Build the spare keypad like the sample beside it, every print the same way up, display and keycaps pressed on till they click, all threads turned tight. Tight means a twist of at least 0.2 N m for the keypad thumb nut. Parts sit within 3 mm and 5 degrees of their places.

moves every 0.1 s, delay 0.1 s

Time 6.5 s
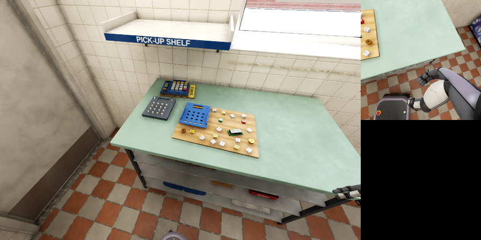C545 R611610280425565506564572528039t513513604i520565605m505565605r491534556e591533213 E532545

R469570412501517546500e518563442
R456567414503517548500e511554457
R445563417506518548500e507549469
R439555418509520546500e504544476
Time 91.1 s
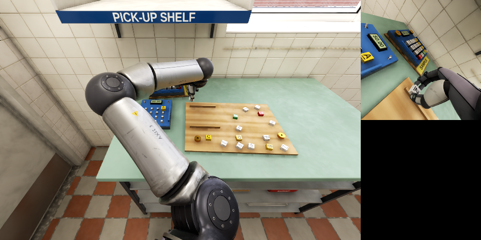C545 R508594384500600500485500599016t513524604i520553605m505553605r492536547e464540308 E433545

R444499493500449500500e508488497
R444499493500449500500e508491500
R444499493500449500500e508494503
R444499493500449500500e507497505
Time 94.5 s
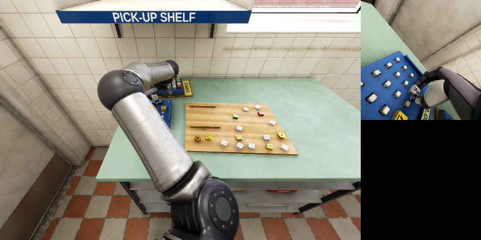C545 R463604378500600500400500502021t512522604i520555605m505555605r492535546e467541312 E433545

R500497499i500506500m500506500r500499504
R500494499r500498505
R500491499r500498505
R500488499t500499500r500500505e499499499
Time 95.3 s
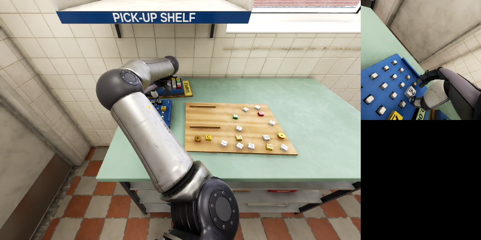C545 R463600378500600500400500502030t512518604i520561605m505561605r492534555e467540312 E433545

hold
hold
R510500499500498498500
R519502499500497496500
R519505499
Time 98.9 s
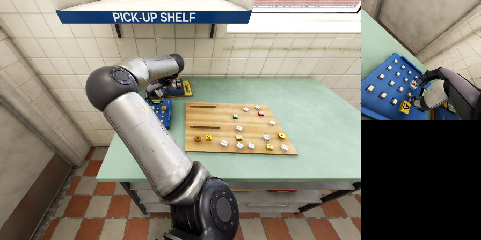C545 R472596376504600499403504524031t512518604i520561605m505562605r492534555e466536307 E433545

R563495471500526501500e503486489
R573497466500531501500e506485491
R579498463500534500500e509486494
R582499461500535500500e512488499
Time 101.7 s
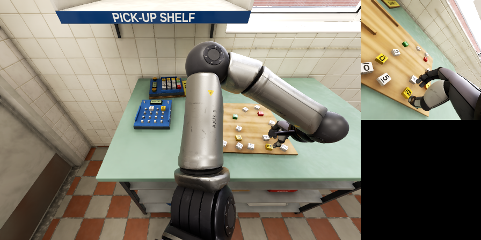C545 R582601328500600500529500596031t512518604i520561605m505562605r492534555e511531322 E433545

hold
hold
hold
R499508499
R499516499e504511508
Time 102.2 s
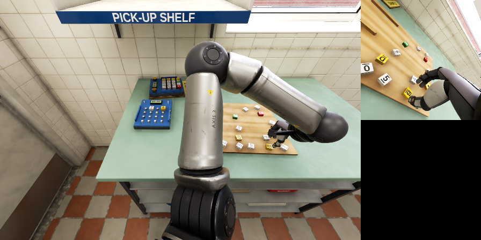C545 R581601328500600500529500596031t512518604i520561605m505562605r492534555e511531322 E433545

R499523499e506518513
R499523500e506518513
R499516500
R499509499500501500500
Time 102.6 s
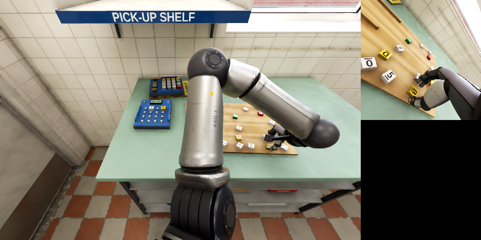C545 R581607328500600500529500596031t512518604i520561605m505562605r492534555e513534325 E433545

hold
hold
hold
hold
Rt500503500i500496500m500496500
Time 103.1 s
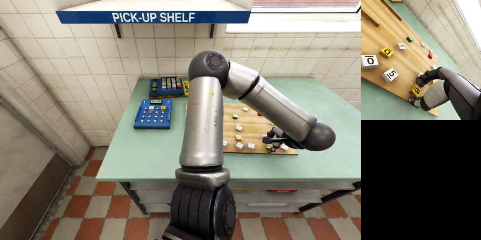C545 R581609328500600500530500595031t512518604i520561605m505562605r492534555e513536326 E433545

Rt500504500m500495500
Rt500504500i500496500m500495500
Rt500504500i500496500m500495500
Rt500504500i500496500m500495500
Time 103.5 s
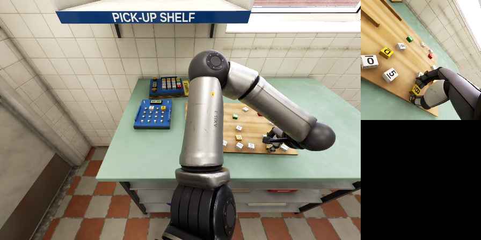C545 R581609328500600500530500595023t512521604i520557605m505557605r492534555e513536326 E433545

Rt500504500i500496500
Rt501500500i499500500m500499500
Rt501504499i500499500m500498499r500500499
Rt501509498i500497499m500496498r500500497
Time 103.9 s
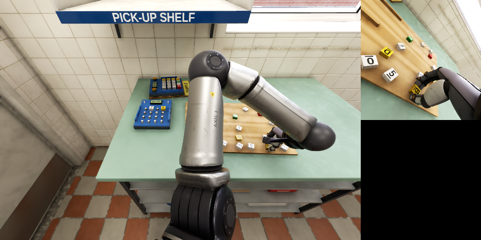C545 R581609328500600500530500595018t513523604i520554605m505553605r492534555e513536326 E433545

Rt500511497i500495498
R499497500t500509497m500496498
R499489500500499500500t500510497i499494499m500494498r500500498
R497478500500497500500r500500498
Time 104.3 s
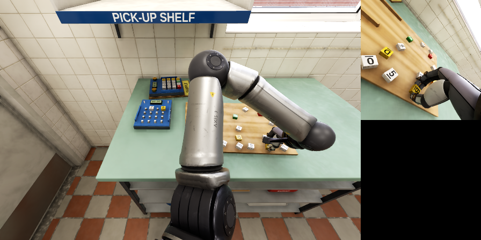C545 R581608328500600500530500595016t513525604i520553605m505553605r492534552e513536326 E433545

R488466504500489500500r500500498
R475459510500480500500
R455463519500471500500r500500498
R438473526500465500500e455486485
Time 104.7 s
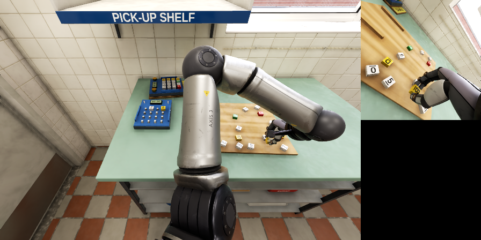C545 R575597330500600500514500599016t512525604i520553605m506553605r492534550e507532323 E433545

R425485531500462500500e449489484
R419493533500460500500r500501498e447493482
R417497534500459500500e449495480
R416499534500459500500e453497478
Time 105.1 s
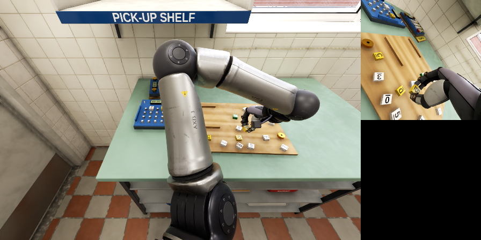C545 R556594339500600500478500598016t512525604i520553605m506553605r492535548e495529319 E433545

R416499534500459500500e457499478
R416500534500459501500r500501499e461500479
R416500534500459501500e467502480
R416500535500459501500e471504483
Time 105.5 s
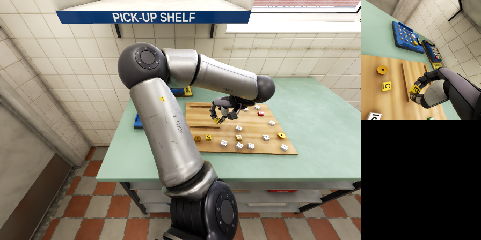C545 R530594349501600500439501579016t512525604i520553605m506553605r492536547e481528312 E433545

R416500535500459501500e476505486
R415500535501459501500e480507491
R415500535501459501500e484509496
R417501534501460501500e488511502
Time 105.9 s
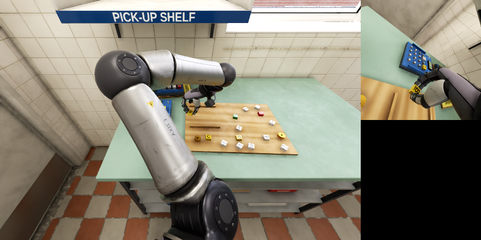C545 R505594360501600499411501546016t512525604i520553605m506553605r492536546e473530307 E433545

R424505531500463501500e492514507
R435510526500468501500e495516511
R454515518500477501500
R472518511501486501500
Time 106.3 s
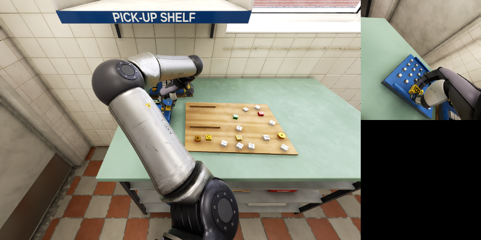C545 R480596370501600499400501506016t512525604i520553605m506553605r492536546e469535309 E433545

R486514505
R494508502
hold
hold
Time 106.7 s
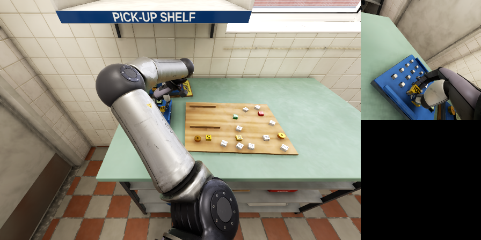C545 R477600371500600500400500500016t512525604i520553605m506553605r492536546e469537311 E433545

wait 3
R501499499
hold
hold
R500501498
R500503498500501500500
R500505498
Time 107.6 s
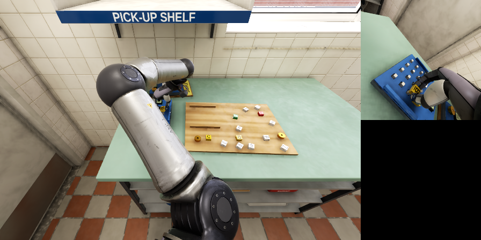C545 R477600371500600500400500500016t512525604i520553605m506553605r492536546e469537311 E433545

R500506499
R500507499
R500507499
R500505499
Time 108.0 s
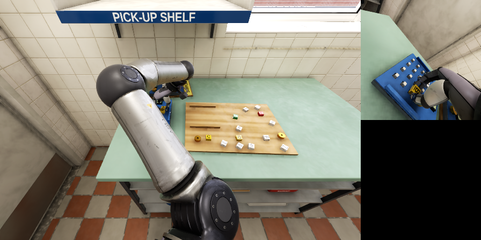C545 R477602371500600500400500501016t512525604i520553605m506553605r492536546e469537311 E433545

hold
hold
hold
hold
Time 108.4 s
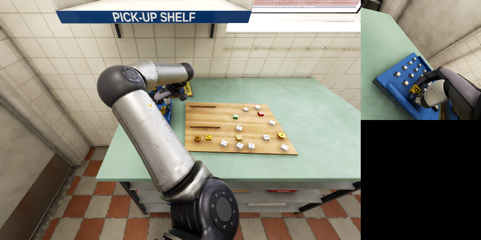C545 R477604371500600500400500501016t512525604i520553605m506553605r492536546e468538311 E433545

R500500499t501505499i500497499m500497499
Rt500501500i500499500m500499500
Rt500499500i500502500m500502500
R500499499t500498500i500503500m500503500
R500498499t500497500i500504500m500504500
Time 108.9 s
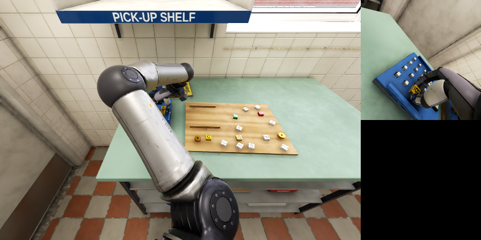C545 R477604371500600500400500501019t512523604i520554606m506554605r492536546e469538312 E433545

R500497499t500494500i500507500m500506500r500499502
R500494499t500496500i500505500r500498505
R500491499r500498505
R500488499r500499505
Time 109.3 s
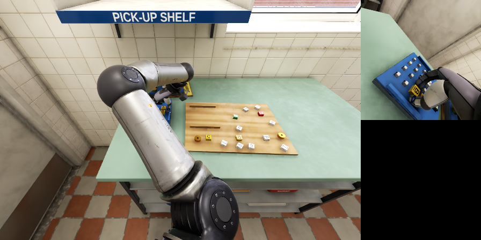C545 R477603371500600500400500501029t512518604i520561606m506560605r492534550e469537311 E433545

R500486499r500500504e499498498
R500489499r500500503
Rr500500502
hold
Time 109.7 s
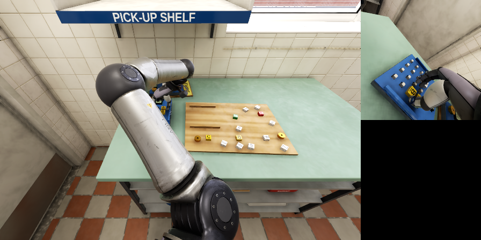C545 R477600371500600500400500501030t512518604i520561606m506561605r492534554e469537311 E433545

hold
hold
R510500499500503498500
R518502498500506496500
R519505498500506496500
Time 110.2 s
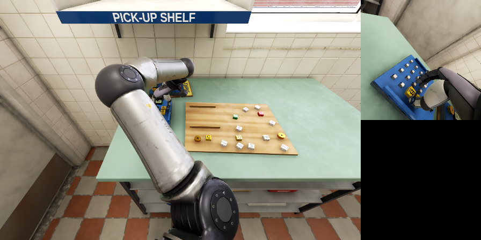C545 R478600371501600500400501502030t512518604i520561606m506561605r492534555e469537311 E433545

R512507498
R505507499
R501506499
R500504500500496500500
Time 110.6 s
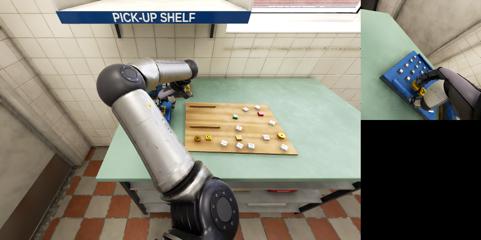C545 R482602371504600500400504507030t512518604i520561606m506561605r492534555e469537311 E433545

R500502500500493500500
R500502501500493500500
R500503500m499501500
R500506500
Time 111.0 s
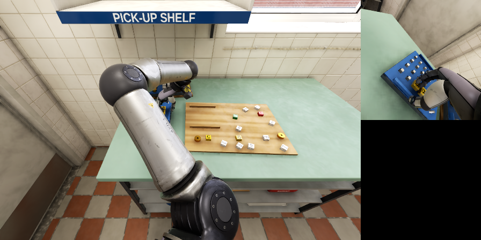C545 R482602371503600500400503502030t512518604i520561605m506560605r492534555e470538312 E433545

R500510499
R501514500i500501500m500502501e497509504
R501518500
R502518500
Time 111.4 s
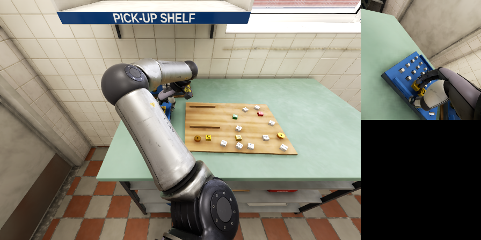C545 R482603372502600501400502500029t512518604i520560605m505560604r492534555e470538314 E433545

Ri500503501
Rm501504502
Ri501504502m501505503
hold
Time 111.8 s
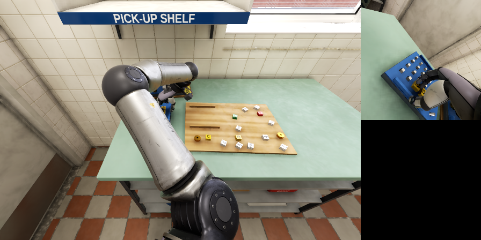C544 R481603372501600502400501500029t512518604i519559604m505559604r492534555e470539315 E433545

Ri501505502m502506503
R502515501
R502509501i501505503m502507504
R501503500498501496500i501506503
R501502499498508496500
R499503497499515497500m501506502
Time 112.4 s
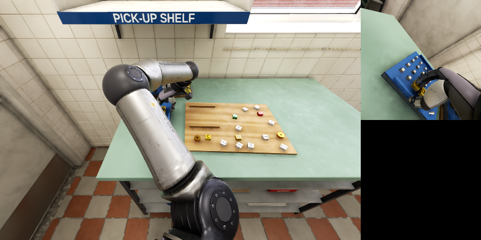C545 R482602372501600501400501500030t512518604i520561606m505561605r492534555e470538314 E433545

R499503496499518498500m501505502
R498502496500517498500e488500489
R498494497499512499500i500505500e491499490
R498486498
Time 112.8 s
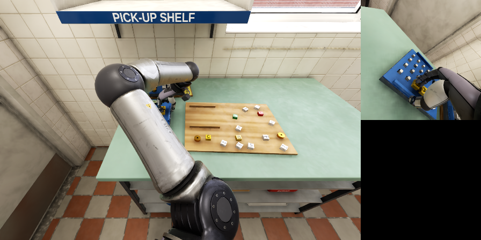C545 R482602371503600500401503516032t512518604i521562607m506563606r492534555e468537310 E433545

R499485498i499501499m500502500
R500487499500501499500i499497499m499497498
Ri500496499m499496498
hold
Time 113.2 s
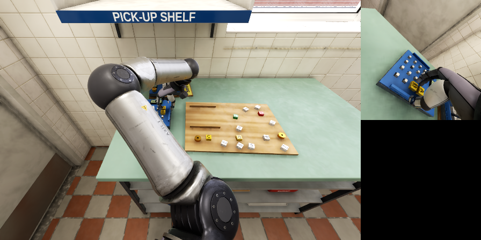C545 R482598370504600499402504522034t512518604i520564606m506565607r492534555e467536308 E433545

hold
Rm500499500
R501499499
R507495500
R517491501500502500500
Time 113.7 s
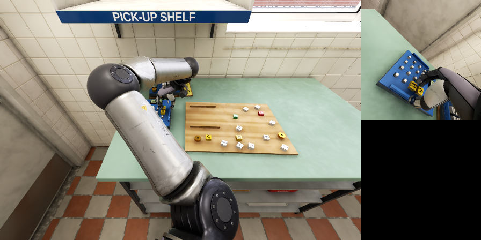C545 R482598370504600499402504522031t512518604i520561605m505561605r492534555e467536308 E433545

R534489503500506501500
R551491504500511501500e523495517
R568494506501515501500e531497523
R579497508501519501500e538500527
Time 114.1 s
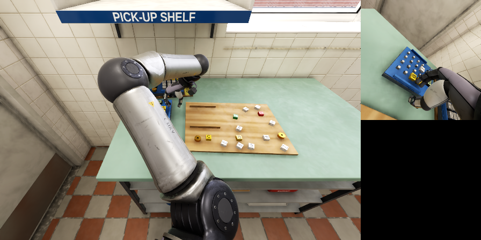C545 R496595372503600499405503530031t512518604i520561605m505561605r492534555e473534312 E433545

R586499509501521501500e545502529
R589500508500522501500e550504529
R590500508500522500500e554506528
R590500508501522500500e557508525
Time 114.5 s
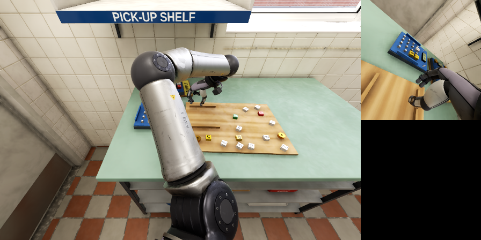C545 R519595375502600499412502548031t512518604i520561605m505561605r492534555e484534319 E433545

R590500508501522500500e559512523
R590500508501521500500e562516520
R589500508501521500500e564519516
R587501509501521500500e565523512
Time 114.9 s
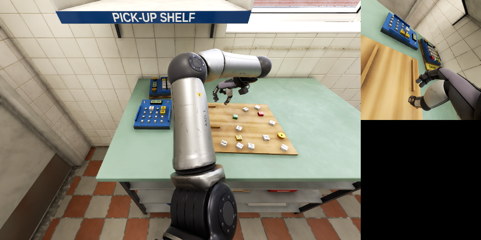C545 R550595379500600499428501569031t512518604i520561605m505561605r492534555e506538328 E433545

R580505508501520500500e560527509
R569509507501518500500
R549515505501513500500
R530517503
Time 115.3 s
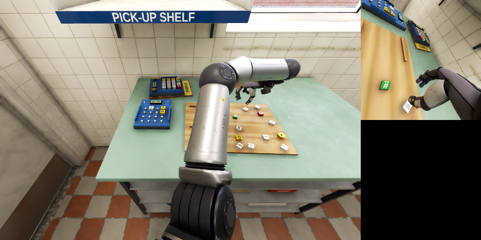C545 R571596381500600500441500581031t512518604i520561605m505561605r492534555e520544330 E433545

R514514501e512516504
hold
hold
hold
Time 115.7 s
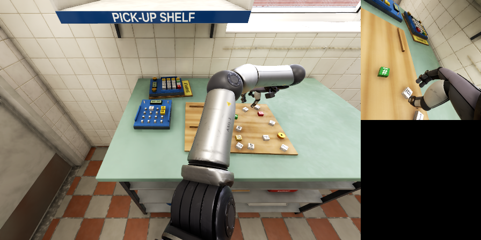C545 R576600382500600500445500584031t512518604i520561605m505561605r492534555e526549331 E433545

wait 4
R498499500
hold
hold
hold
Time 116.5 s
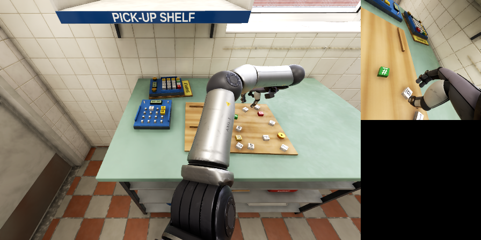C545 R576601382500600500445500584031t512518604i520561605m505561605r492534555e526550331 E433545

hold
R499508499500501500500
R499516499500502500500
R499522499
R499522499
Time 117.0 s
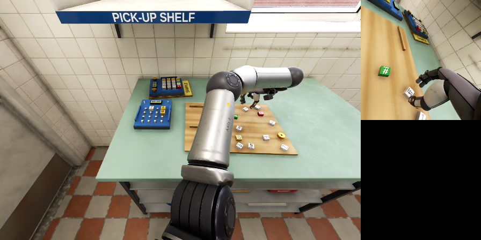C545 R576603382500600500446500584031t512518604i520561605m505561605r492534555e526550331 E433545

R499516499
hold
hold
hold
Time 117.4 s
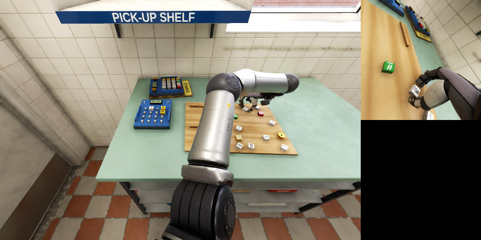C545 R576608382500600500447500585031t512518604i520561605m505561605r492534555e526552332 E433545

hold
Rt500503500i500496500m500495500
Rt500504500i500495500
Rt500504500i500495500m500494500
Rt500504500i500495500m500494500
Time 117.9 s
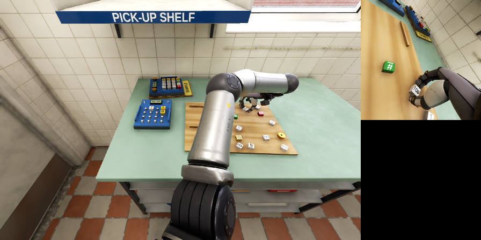C545 R576609382500600500447500585023t512521604i520557605m505556606r492534555e526552332 E433545

Rt500504500i500495500m500496500
Rt500504500
Rt500501500i499499500m500498499
Rt501505498i499498499m500496498r500500499
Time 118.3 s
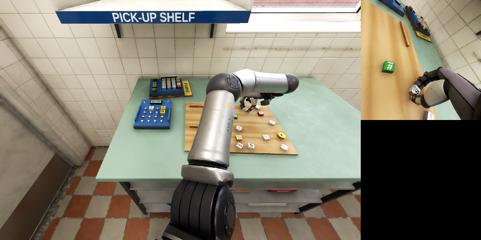C545 R576609382500600500447500585018t512523605i520553606m505553606r492534555e526552332 E433545

Rt501510497i499496498m500494497r500500497
Rt501511497i499495498
R499498499m499494498
R499489499r500500498
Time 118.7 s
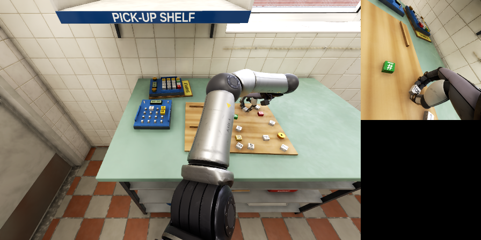C545 R576609382500600500447500585016t513524604i519553605m506552605r492534552e526552332 E433545

R497478499500499500500r500500498
R486466498500495500500r500500498
R472459495500490500500
R450463492500484499500m500495498r500500498
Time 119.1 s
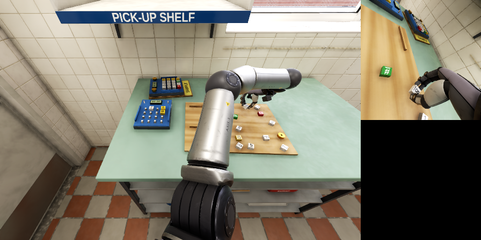C545 R574602382500600500445500583016t513524604i519553605m505552605r492534550e525550331 E433545

R431473489500481500500e449473494
R418485488500479500500e439475492
R411494487499478500500t500511497r500501499e436480489
R409498486499478500500e436482485
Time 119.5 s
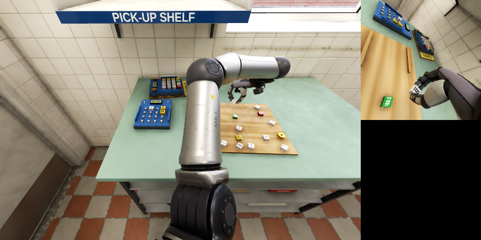C545 R552594378500600501428500569016t513524604i519553605m505552605r492534548e507539328 E433545

R408500486499478500500e437486481
R409500486500478500500e440488477
R409501485500477500500r500501499e443492474
R409500485499477500500e446494472
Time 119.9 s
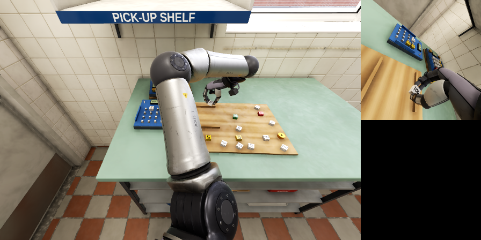C545 R527594375501600501415500553016t512524604i519553605m505552605r492535548e492536324 E433545

R409500485499478501500e449497470
R410500486499478501500e453499469
R410500486500478501500e456501467
R411500486500478500500e460503468
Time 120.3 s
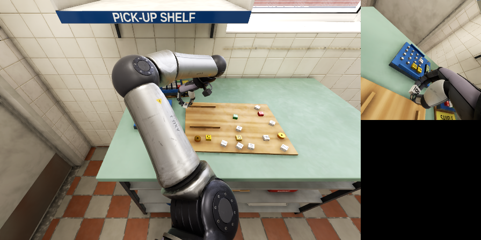C545 R500594370500600500405500531016t512524604i519553605m505552605r492536547e476534314 E433545

R412501485500479500500e464505469
R420505486500480500500e470508474
R430510488500483500500e476510480
R450515491500488501500e483511489
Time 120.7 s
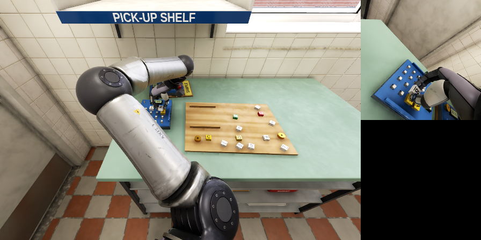C545 R471595366501600500400501507016t512524604i519553605m505552605r492536547e462536303 E433545

R469518495500493501500
R485514497
R494508498
R499503498500499500500
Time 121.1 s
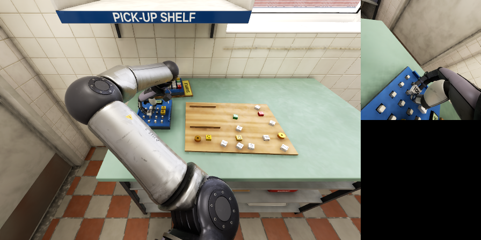C545 R463600365500600500400500501016t512524604i519553605m505552605r492536547e459538301 E433545

hold
hold
hold
Rt499511497i500496499
hold
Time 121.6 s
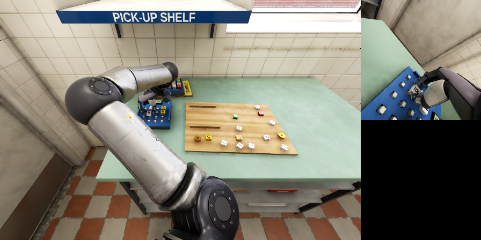C545 R463600364500600500400500500016t512524604i519553605m505552605r492536547e459539301 E433545

hold
R501499499
hold
hold
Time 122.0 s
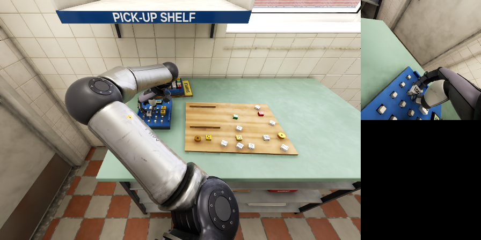C545 R463600364500600500400500500016t511524604i520553605m505552605r492536547e459539301 E433545

R501501498500501500500
R500503498500502500500
R500505498t502510497
R499506498
R500507499
